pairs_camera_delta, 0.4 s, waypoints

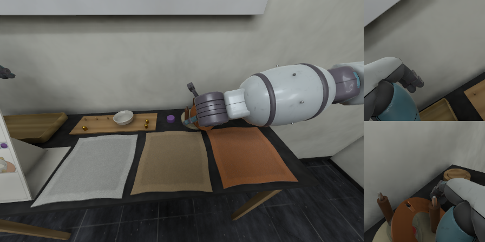R 95 -19 584, -34 30 89, 85 -31 42, 119, tips 22 -36 139, 30 150 139, 6 152 140. L -597 -116 362, 0 74 67, 9 67 -74, 119, tips 21 13 152, 30 -130 154, 6 -130 154. Base. Head -5 42. Camera 415, 0 -74 -67

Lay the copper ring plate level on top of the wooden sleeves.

R: position x=-1 y=+0 z=+2 thumb thumb_x=+0 thumb_y=+2 thumb_z=+1 index index_x=+0 index_y=-1 index_z=+1 middle middle_x=+0 middle_y=-1 middle_z=+1 | L: position x=+0 y=+0 z=+0 | base forward=+0 left=+0 turn_left=+0.0
